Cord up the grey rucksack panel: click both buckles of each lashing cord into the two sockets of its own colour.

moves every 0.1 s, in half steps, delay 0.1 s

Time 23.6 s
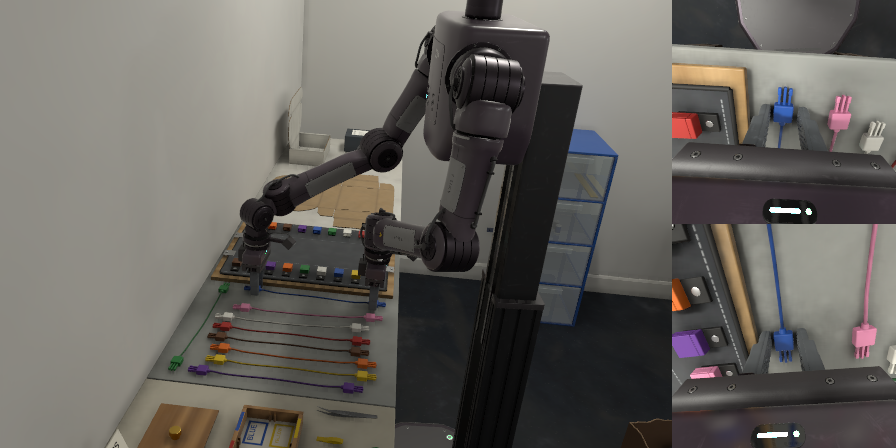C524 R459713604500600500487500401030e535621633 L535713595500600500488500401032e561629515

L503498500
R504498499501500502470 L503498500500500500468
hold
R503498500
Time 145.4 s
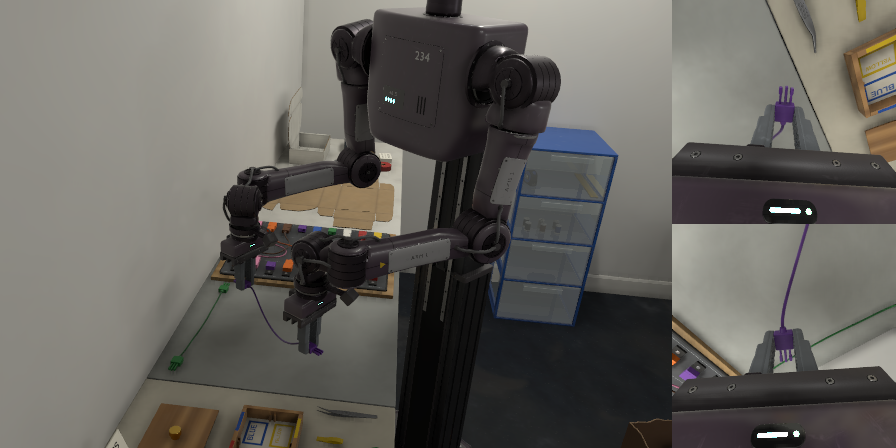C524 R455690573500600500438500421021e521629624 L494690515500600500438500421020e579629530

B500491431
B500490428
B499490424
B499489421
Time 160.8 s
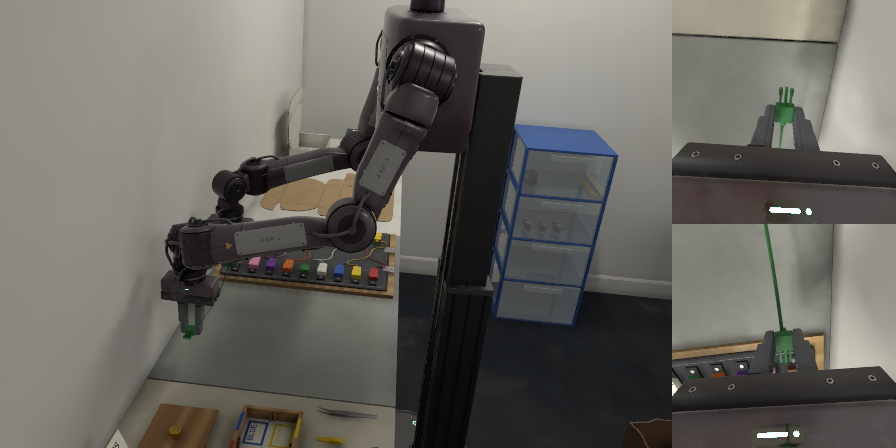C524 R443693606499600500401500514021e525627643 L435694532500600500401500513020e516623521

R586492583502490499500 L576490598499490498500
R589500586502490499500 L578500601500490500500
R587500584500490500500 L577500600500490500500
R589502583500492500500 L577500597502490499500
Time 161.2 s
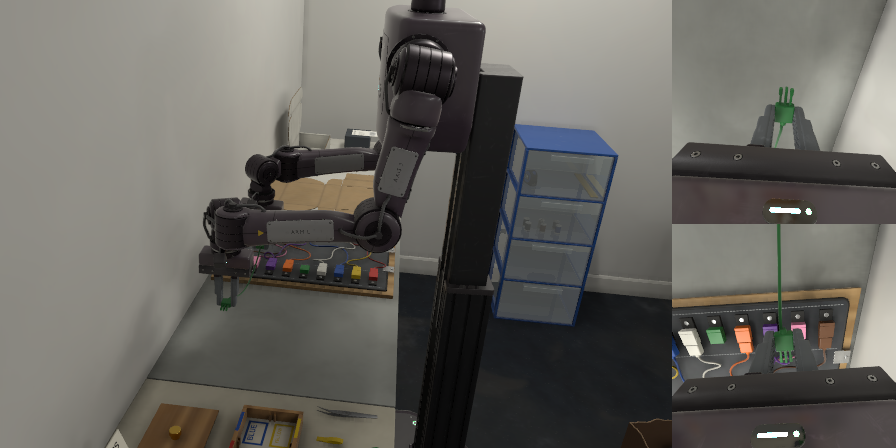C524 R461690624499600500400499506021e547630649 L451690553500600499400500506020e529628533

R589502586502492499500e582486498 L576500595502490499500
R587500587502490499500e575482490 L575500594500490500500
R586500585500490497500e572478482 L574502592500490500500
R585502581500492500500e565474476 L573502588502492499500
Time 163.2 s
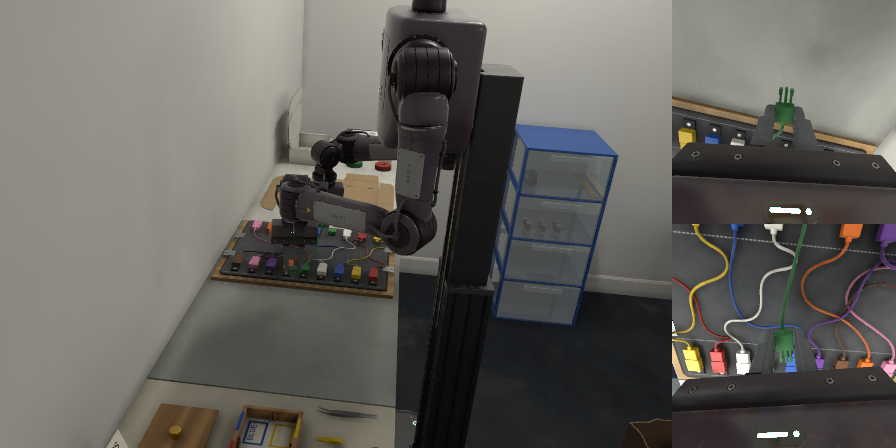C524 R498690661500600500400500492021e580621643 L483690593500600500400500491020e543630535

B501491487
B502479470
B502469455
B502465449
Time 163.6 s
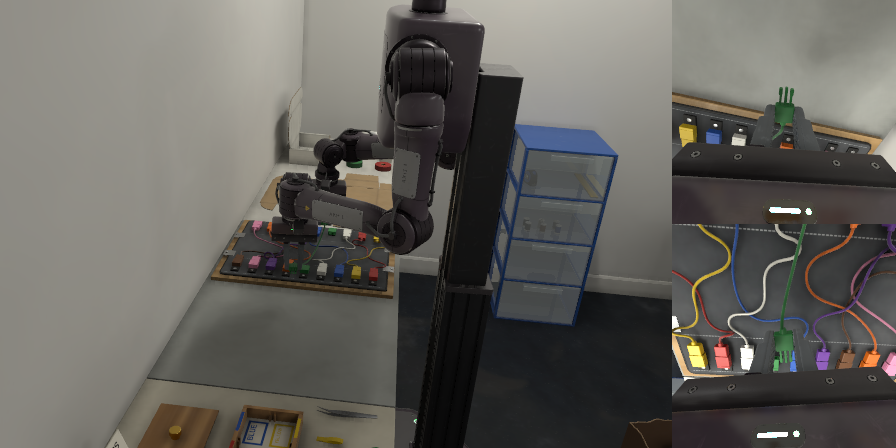C524 R501690666500600501400500496021e582621647 L483690599500600501400500495020e541630539

B502468454
B502478468
B500492487
hold
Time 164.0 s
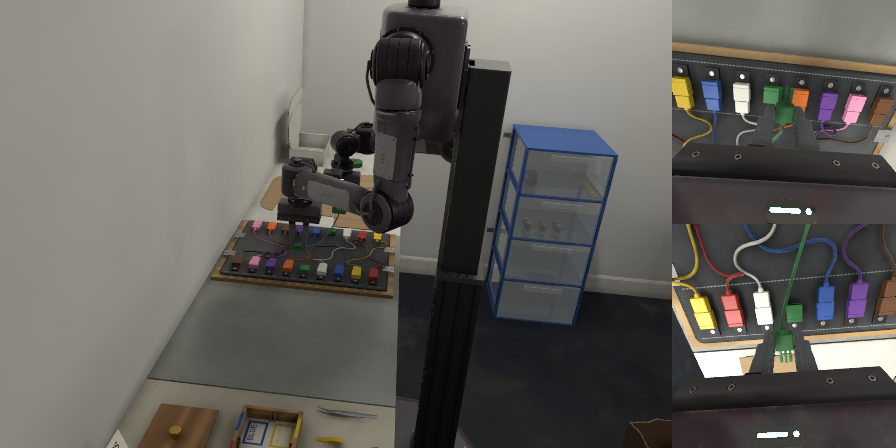C524 R512691691500600499401500510021e589621657 L484690627500600499400500509020e534630556

hold
hold
hold
hold
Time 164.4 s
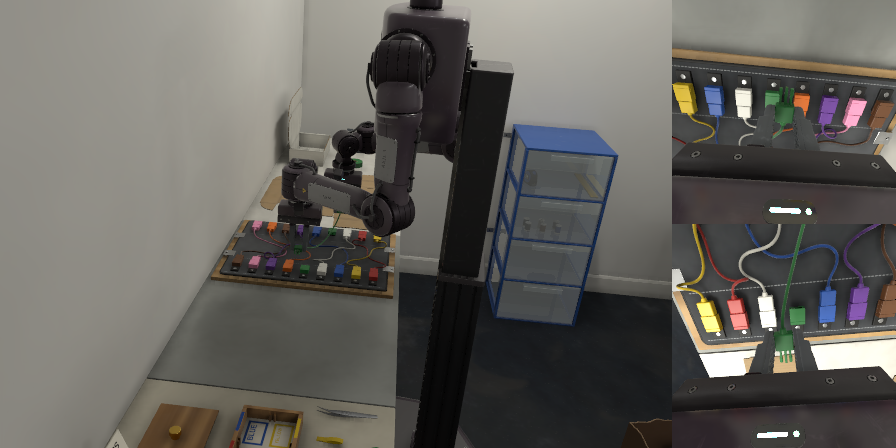C524 R512690687500600501400500510021e590621657 L484690622500600500400500509020e534630556

hold
hold
hold
hold
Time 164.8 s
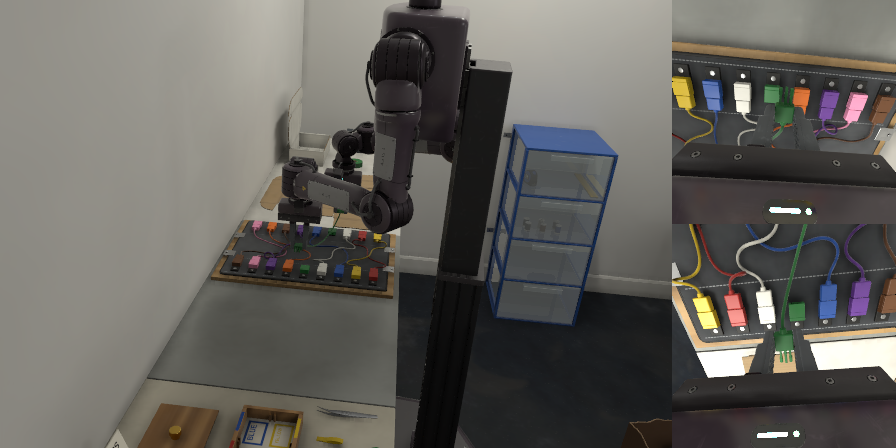C524 R512690689500600500401500510021e589621657 L484690625500600499400500509020e534630556

hold
hold
R496510488 L507510515
R487524470 L514524527
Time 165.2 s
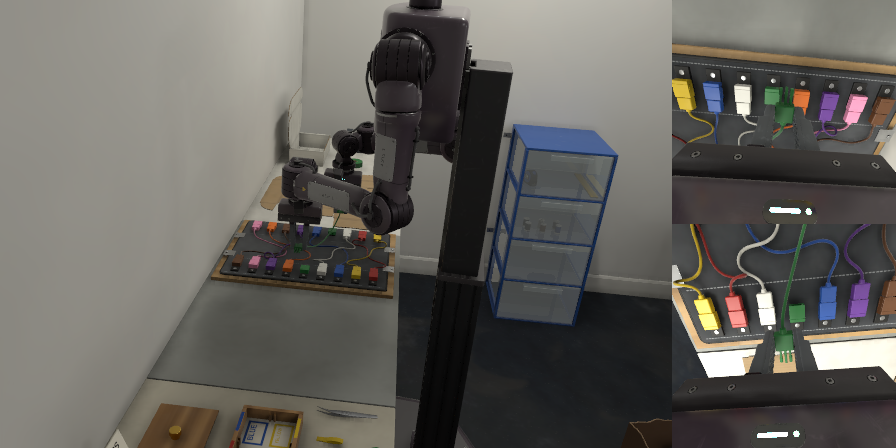C524 R512690689500600500401500510021e589621657 L484690624500600500400500509020e534630556

R478542449 L520542545
R472556434 L526556560502500499500
R477556444 L522558549
R488548464 L514548532
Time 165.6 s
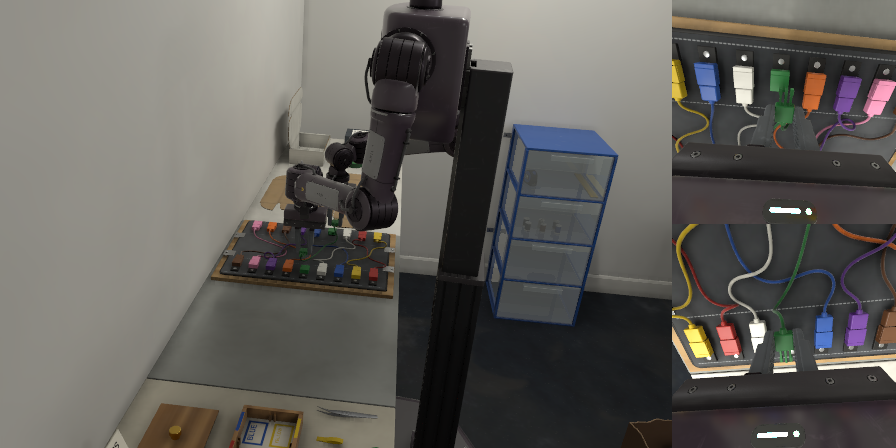C524 R507699679500600501401500510021e591621673 L488699634500600499400500509020e524629558

R495532481 L508532514
R501518492 L506518501
hold
L502500499
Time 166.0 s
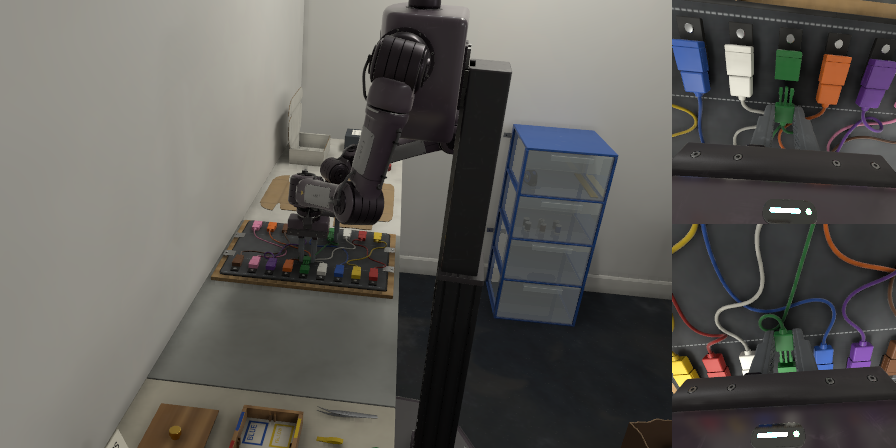C524 R505707674500600500401500510021e588621680 L490707638500600500400500509020e519628560

hold
hold
hold
hold
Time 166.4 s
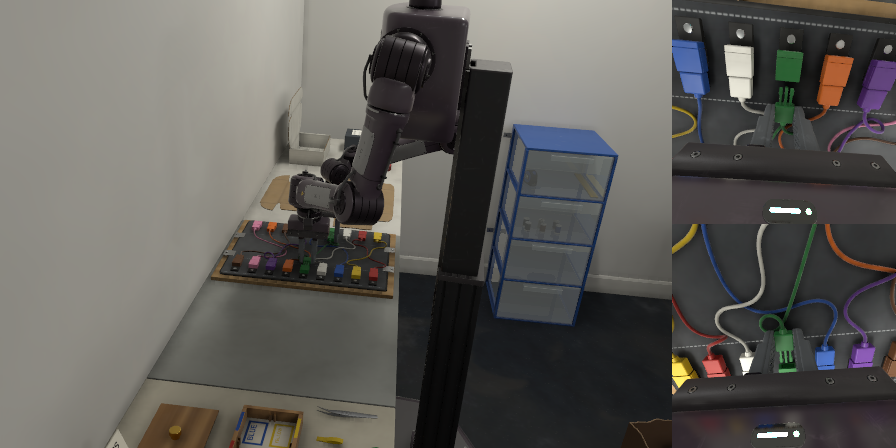C524 R505707674500600500401500510021e588621680 L490707638500600500400500509020e519628560

R500500497
R500500500 L504498495501500502500
R500500507 L501498489
R503498513 L499498483
R503498518 L500500477
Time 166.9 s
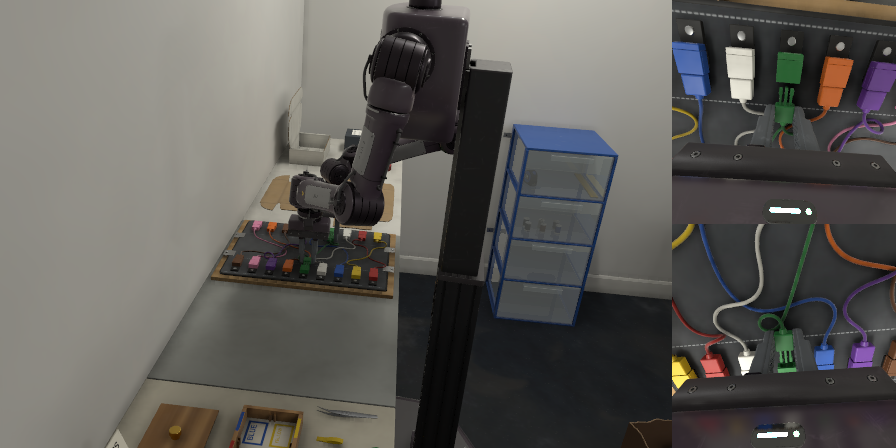C524 R505708675500600500401500510021e588621680 L490707638499600500400499509020e519628558

R503498520 L499500473
R504500522 L499498473
R504500525e494502502 L498500471
R504498525e494502502 L498500474
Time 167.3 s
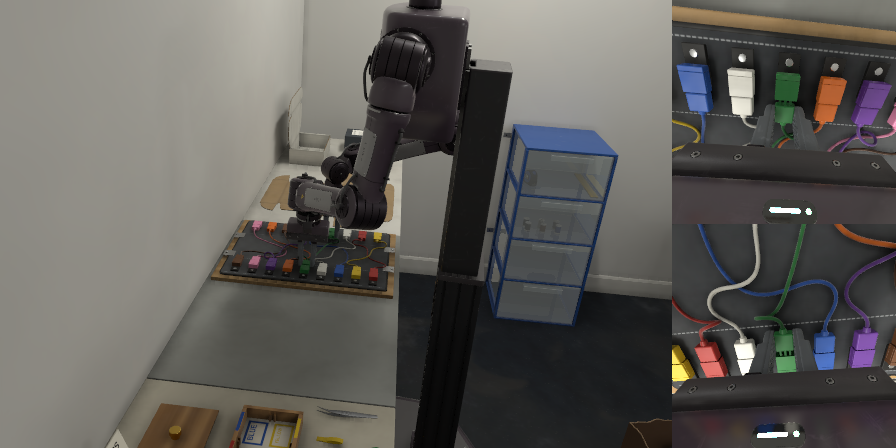C524 R506708680500600500401500510021e588621678 L490707632500600500400499509020e520628554

R504498528502500499500 L498500468
R504498532 L498500464
R504500535 L497502460
R505500536 L498500461
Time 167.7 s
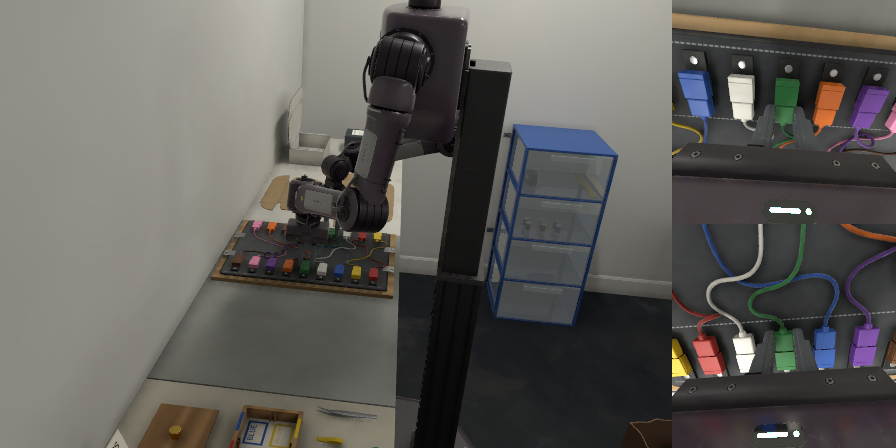C524 R506707680500600497400500508021e588622676 L490707632500600505400499509021e521628551

R503500533 L498500464
R504500525 L499500473
R503500513 L499500483
R501500502 L501500494
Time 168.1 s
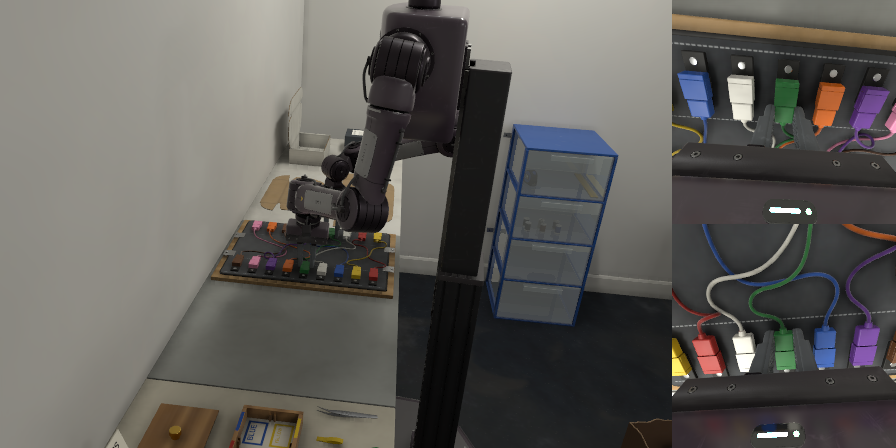C524 R506707681500600497400500509021e588622676 L490707632500600505400499509020e521628551

R500498493 L502500503
R500498490
L502498506
hold
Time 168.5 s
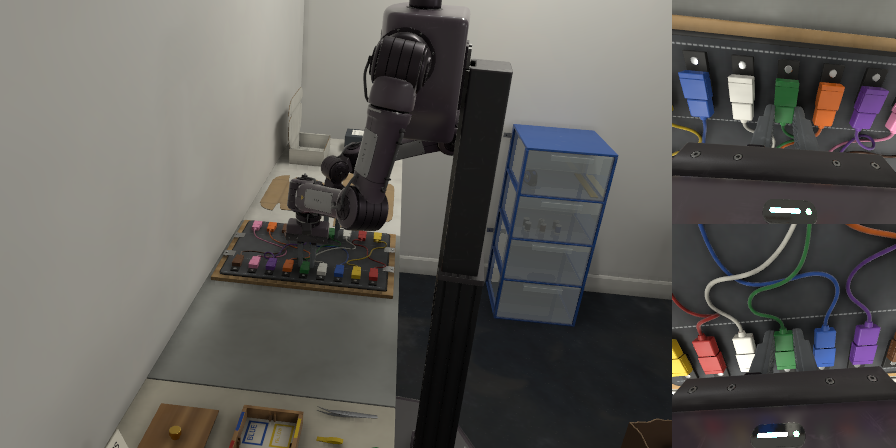C524 R506708681500600500400500510021e588622678 L490707632500600501400499509020e520628553

hold
R500498493 L501498502
R500498497500500500511 L502500499500500500511
hold
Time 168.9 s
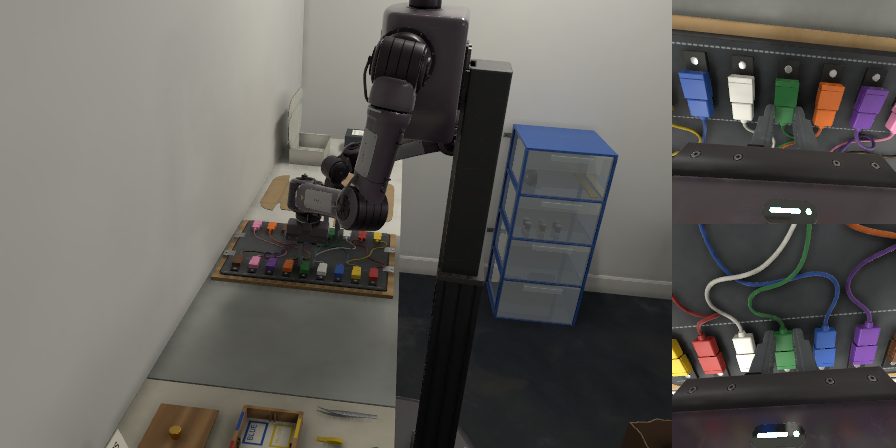C524 R506708681500600500400500510021e588622678 L490707632500600501400499509020e520628553

hold
hold
hold
L502498499
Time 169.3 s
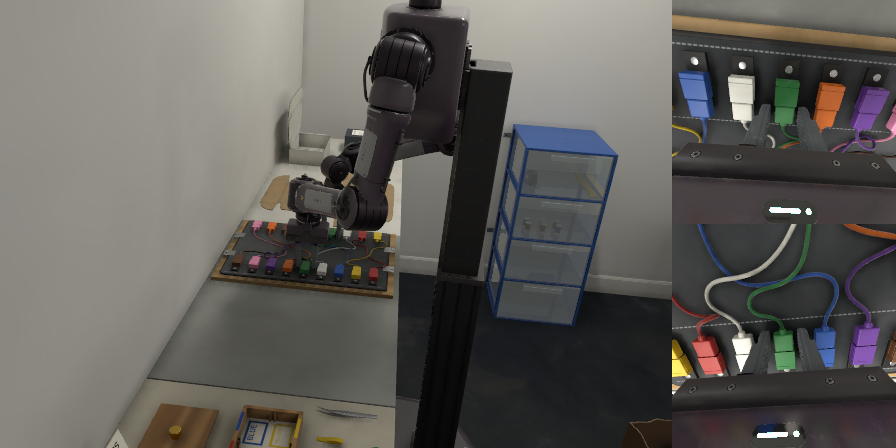C524 R506707681500600500400501510032e588622678 L490707632500600501400500509031e520628553

L500496497
R503486498 L500484497
R502474499 L502474499
R502480499 L503480498e521504501
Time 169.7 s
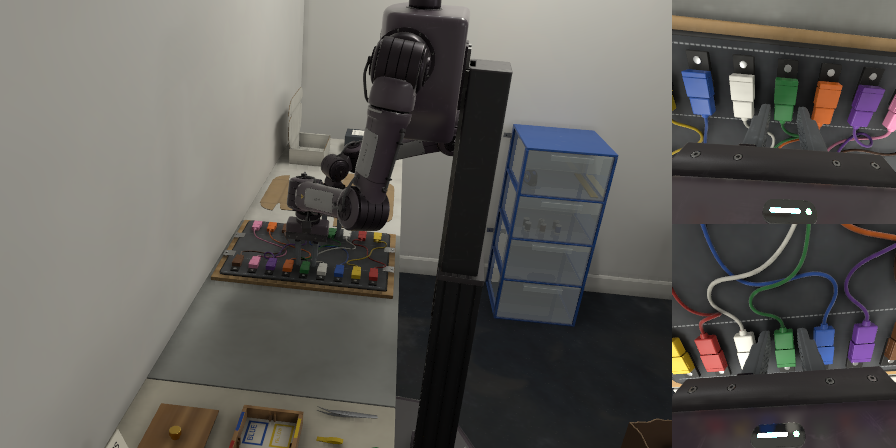C524 R506706681500600500400500510032e588622677 L489705632500600500400500509031e521629553

L503494498e526504500
Le526502500
Le523502500
Le521502501
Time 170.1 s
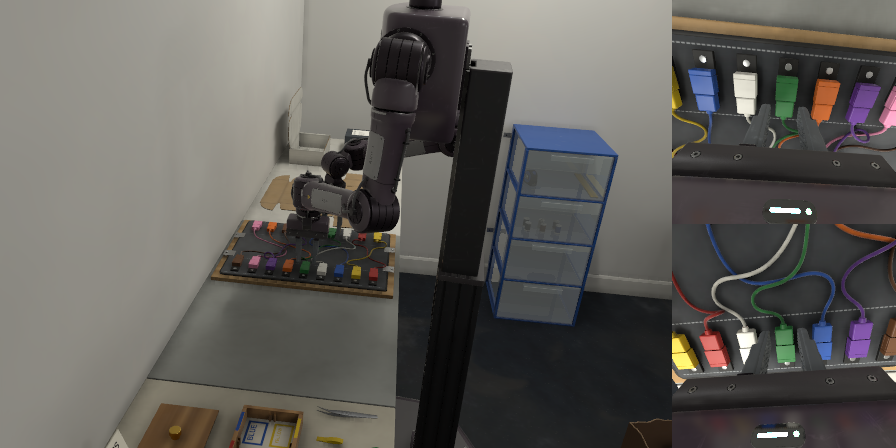C524 R506704681500600500400500510032e589622675 L490704632500600500400500509031e526629554

R500498497
Re505498481
Re507498467
Re509498455
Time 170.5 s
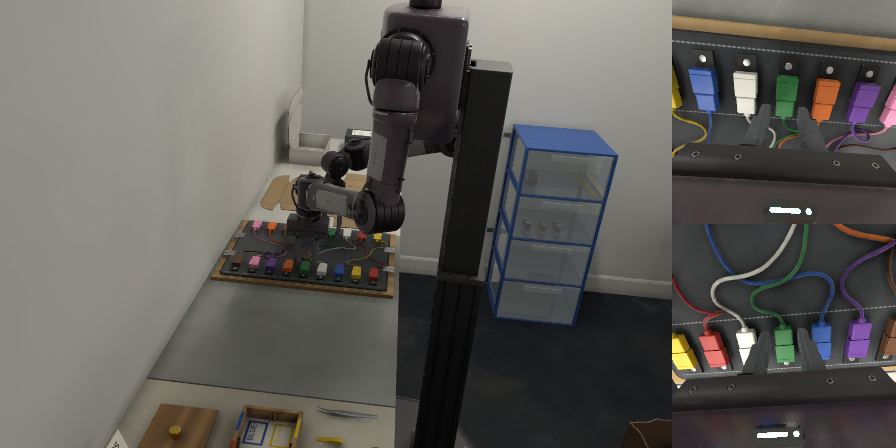C524 R506704681500600500400500510032e589622675 L490704632500600500400500509031e529630554

Re506498465
R502480499501500502540e507498470 L500482497500500500540
R502444499501500502540 L502444499500500500540
R502416499500500500540 L503416500500500500540
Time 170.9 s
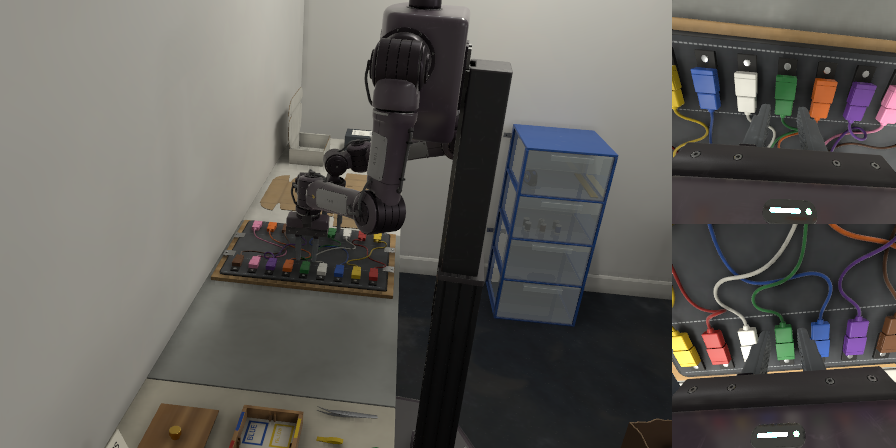C524 R506701681500600500400500510032e590621666 L490701631500600500400500509031e530629553

R502408499500500500540 L503408498500500500540
R503420498502500499540 L502418496500500500540
R502444499502500499536 L500444497
R500468500 L500468500e505500504
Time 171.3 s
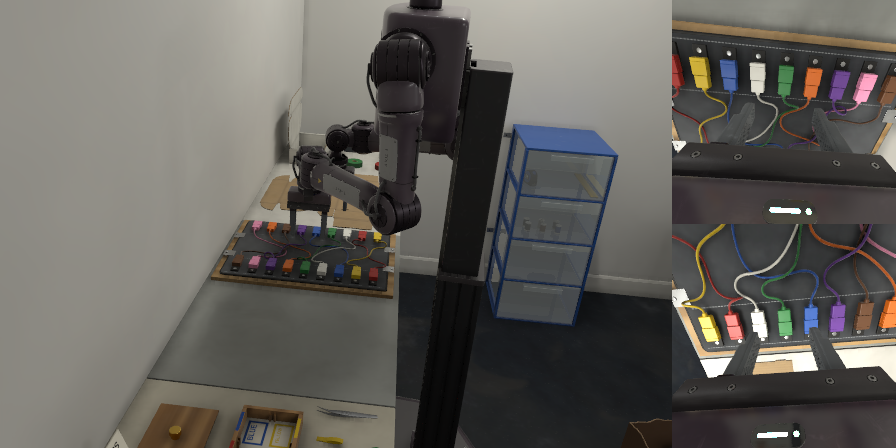C524 R506683680500600500400500510066e591620656 L490682631500600501400500509072e538630556

R499486498
hold
R502500499
hold
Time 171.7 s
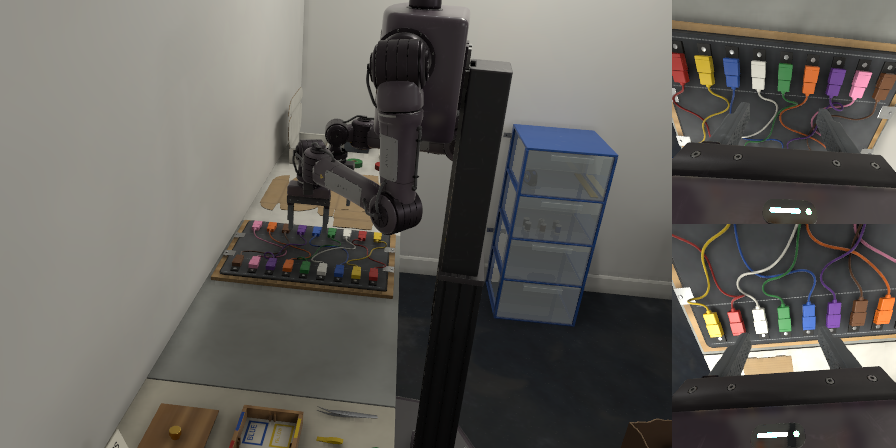C524 R506680680500600500400500510080e591620654 L490680631500600501400500509080e539630557

hold
hold
hold
hold
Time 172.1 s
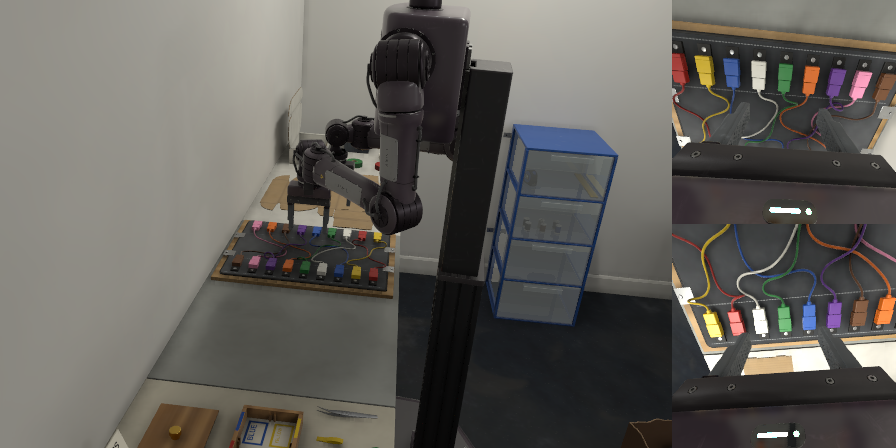C524 R506680681500600500400500510080e591620654 L490680631500600501400500509080e538630556

hold
hold
